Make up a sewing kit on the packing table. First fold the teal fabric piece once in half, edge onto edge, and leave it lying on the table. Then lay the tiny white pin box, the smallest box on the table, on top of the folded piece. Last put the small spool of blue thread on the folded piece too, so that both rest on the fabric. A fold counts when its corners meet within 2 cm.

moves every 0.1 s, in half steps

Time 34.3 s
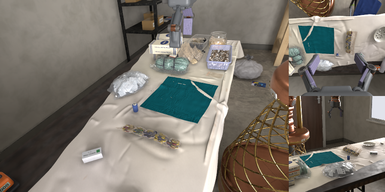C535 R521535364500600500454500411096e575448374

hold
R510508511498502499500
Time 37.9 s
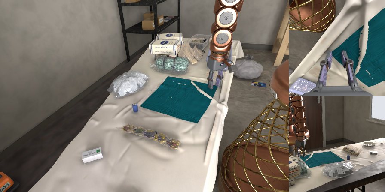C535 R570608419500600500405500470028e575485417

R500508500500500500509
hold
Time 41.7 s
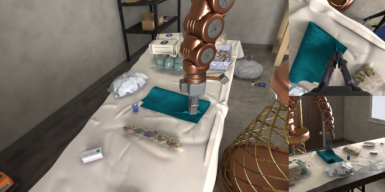C535 R534603370500600500505500400003e556485380

Re499504497
hold
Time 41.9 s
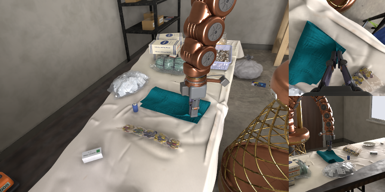C535 R534604369501600500507500400003e556486379

hold
hold
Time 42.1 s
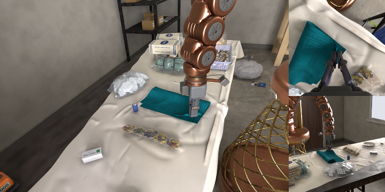C535 R534604369500600500507500400003e556486379

R504502497
R509504495
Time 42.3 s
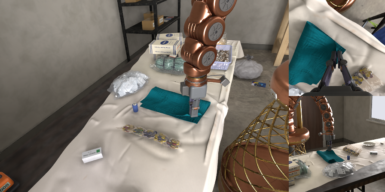C535 R534604369500600500507500400003e556486379

R509508495
R506508496
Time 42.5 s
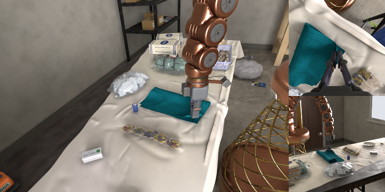C535 R535605368500600500507500400003e556486378

R505506498
hold
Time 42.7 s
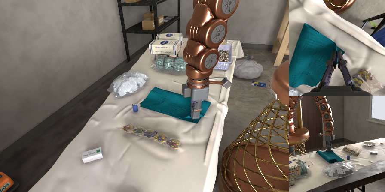C535 R536605368500600500507500400003e556486378

hold
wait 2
R501502498
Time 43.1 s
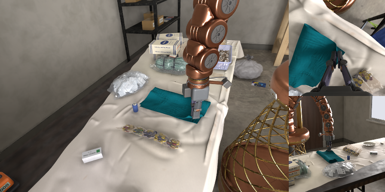C535 R536605368500600500507500400003e556486378

R501504498
R501504498
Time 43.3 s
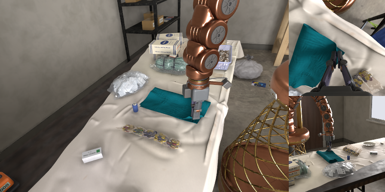C535 R536606368500600500507500400003e556487378

R501504498500500500540
hold
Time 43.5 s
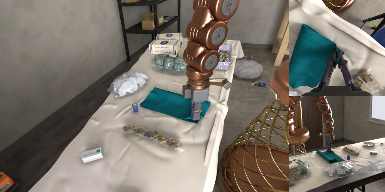C535 R536606368500600500507500400006e556487377

hold
hold
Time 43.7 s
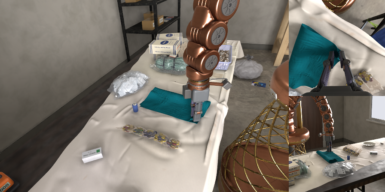C535 R536606368500600500507500400020e556487377

hold
hold
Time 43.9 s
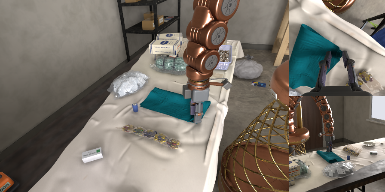C535 R536606368500600500507500400038e556487377

hold
hold
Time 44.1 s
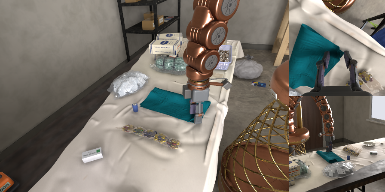C535 R536606368500600500507500400043e556487377

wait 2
R500480504
R499464513500500500485
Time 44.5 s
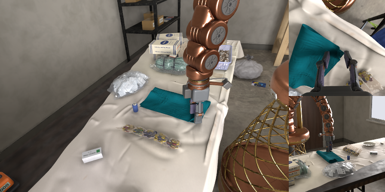C535 R536605368500600500507500400043e556486378

R495468531
R491490542
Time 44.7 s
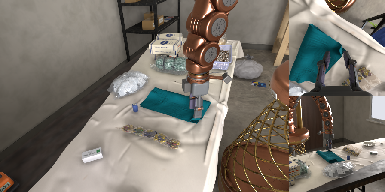C535 R535601371500600500507500400037e558483381

R493512534500500500500
R497526516500500500505
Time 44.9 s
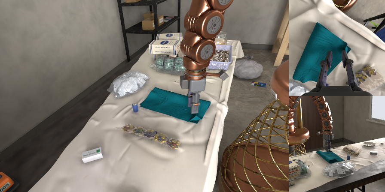C535 R535602375500600500507500400028e558484385

R501524498
R503514488502500501506
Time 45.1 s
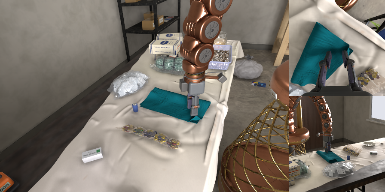C535 R535605375500600500507500400034e556486384

R506504478
R506502472
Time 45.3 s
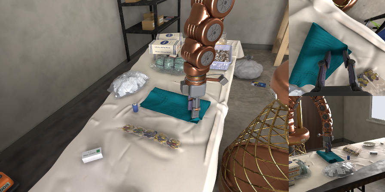C535 R535605373500600500507500400036e556487381

R506504472
R505508476
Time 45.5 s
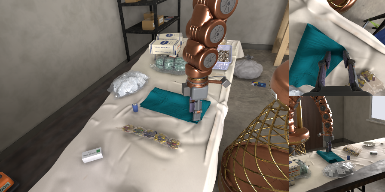C535 R536606370500600501507501400036e556487378

R504512482
R503514484
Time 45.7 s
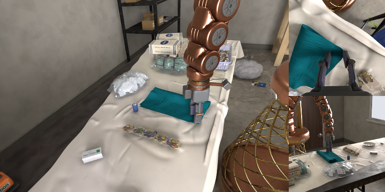C535 R536607367500600501507501400036e556488376

hold
R501504498498500499495
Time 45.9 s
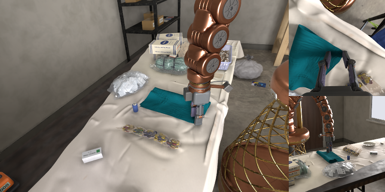C535 R536608366500600501507501400036e555488375

hold
R500502504500500500490
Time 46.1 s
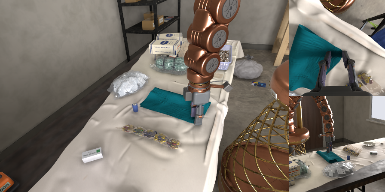C535 R536608366500600500507500400032e555488376

R499504506
R501504507500500500494
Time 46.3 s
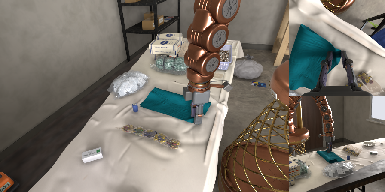C535 R536608367500600500507500400027e555488376

R501504507
R500504509
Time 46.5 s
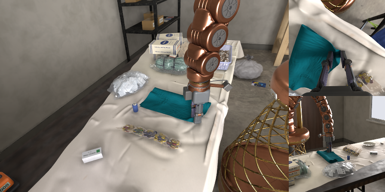C535 R536608367500600500507500400022e555488377

hold
hold
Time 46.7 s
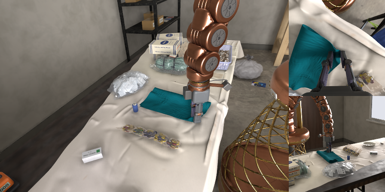C535 R536608368500600500507500400022e555488378

hold
hold
R499480502500500500510
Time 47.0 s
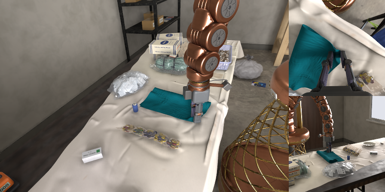C535 R536607368500600500507500400022e555488378

R497454501500502500528
R488434501499514502500
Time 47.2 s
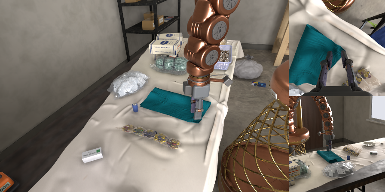C535 R536601368500600499505499400031e558485378

R476432500498532504540
R458442500496556505540
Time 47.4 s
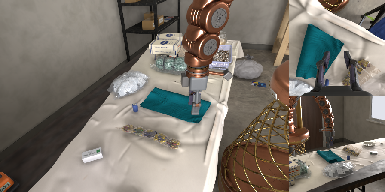C535 R533594368498600499491498400047e560479379

R444454502495574506540
R433462502492584507540
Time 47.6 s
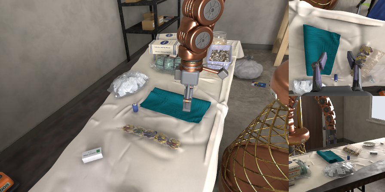C535 R526590368495600498463496407065e561476379

R431462501491586509535
R433464502489584508500
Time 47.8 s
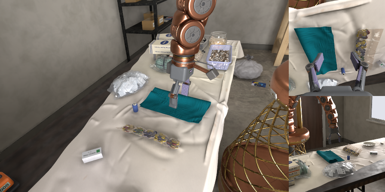C535 R519586368491600496436491423083e560475378

R435462503488582508500
R439466503488580508500
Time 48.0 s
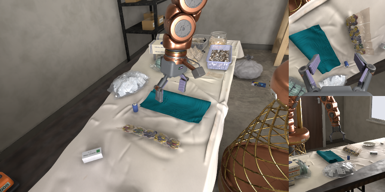C535 R512582369488599495417487446096e559473377

R446470501488572508500e493492497
R455476501490556507500
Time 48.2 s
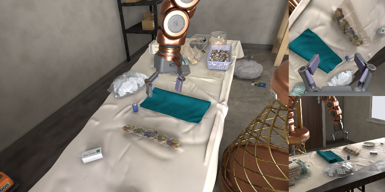C535 R507579369484599494407483469096e558472376

R469482501492538503500
R485492500496520503500
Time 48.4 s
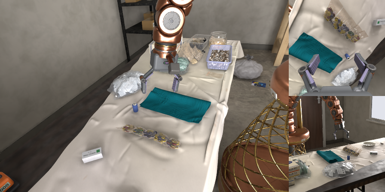C535 R504577369483598494404482480096e557472376

hold
hold
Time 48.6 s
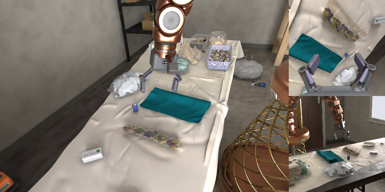C535 R504577369482598494404481482096e557472376

hold
R478504485496518500495
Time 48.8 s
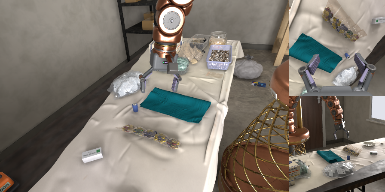C535 R504577369482598494403481483096e557472376

R453510469490538502484
R424518454485556504500
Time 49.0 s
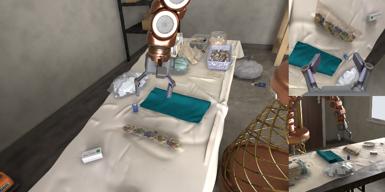C535 R497579364480598493402480500086e554474373

R409518444480570504480
R398524435476578504500
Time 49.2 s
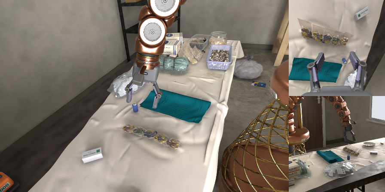C535 R487581358478597492406480528070e549479369

R395522431475580506500
R393522430473580505500
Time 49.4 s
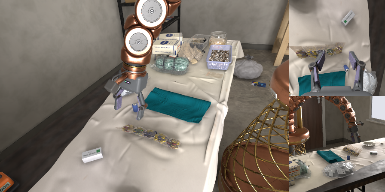C535 R476583351474596491418483555070e543486364

R393520430471580504500
R400520436471576504500
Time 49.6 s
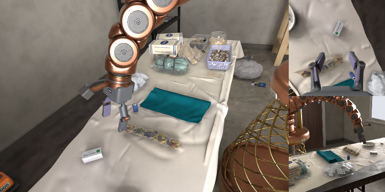C535 R465586344471595490437489577070e537494362

R410518443473566505500
R438514462480546504500e468546479
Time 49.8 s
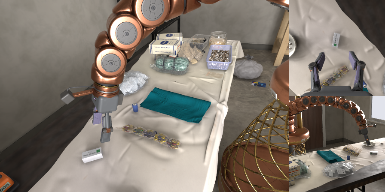C535 R457587338468594489456496590070e531503360

R464506479489528506500
R478498485493516506500
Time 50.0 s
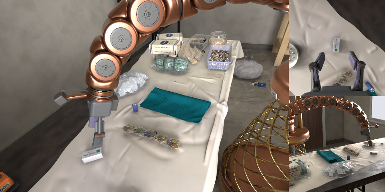C535 R454588337466593488464498593070e529506358

R479496488496512505500e495510478
R485502491497510501500e497514472
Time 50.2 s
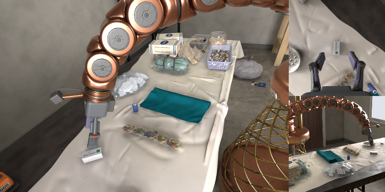C535 R452588335465593488467500594070e528507356

R495508496498508499500
R500506504500504500500
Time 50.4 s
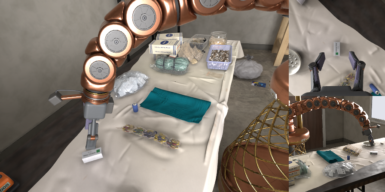C535 R451588335465593488470501595070e528508354

hold
R501500498
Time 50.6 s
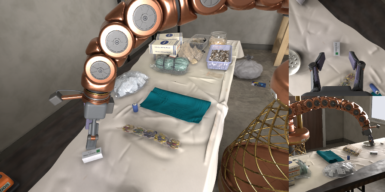C535 R451588335465593488469500595070e528508354

hold
hold
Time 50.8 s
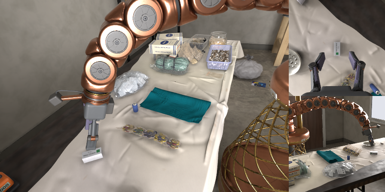C535 R451588335465593488469500595070e528508354

hold
R500502504
hold
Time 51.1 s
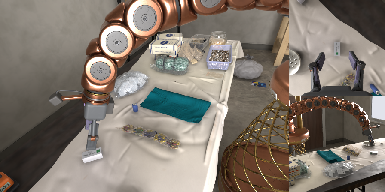C535 R451589335465593488469500595070e528508354

hold
hold
R490524498500504500485
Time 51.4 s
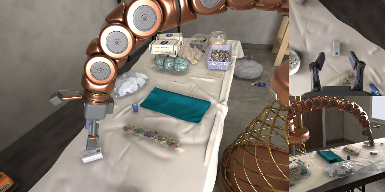C535 R451589335465593488469500595070e528508354

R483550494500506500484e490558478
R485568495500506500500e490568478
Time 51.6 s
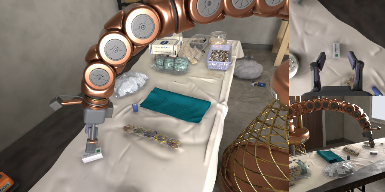C535 R449594335465593489471501596063e527514352

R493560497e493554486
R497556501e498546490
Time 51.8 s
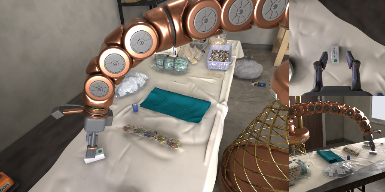C535 R448601335465593490473500596054e526521351

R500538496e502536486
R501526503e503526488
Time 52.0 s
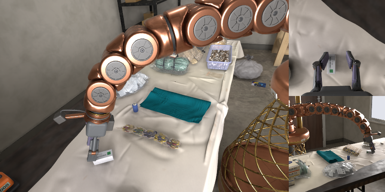C535 R449603334464593489473501596055e526523350

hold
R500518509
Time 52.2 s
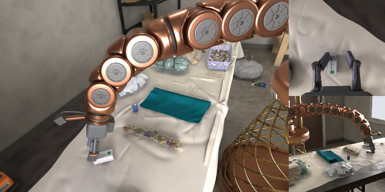C535 R449604334464593488473502596055e526524349

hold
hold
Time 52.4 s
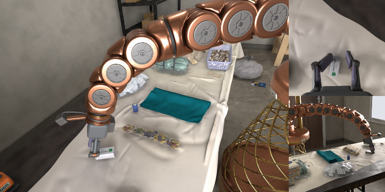C535 R449605335464593489473501596051e526525349

hold
R499476502
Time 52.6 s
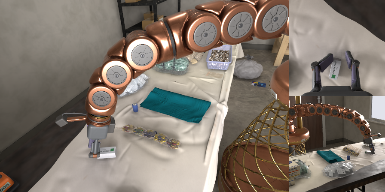C535 R449606334464593489473501596051e526525349

R504450502503500499500
R530446501505494485500
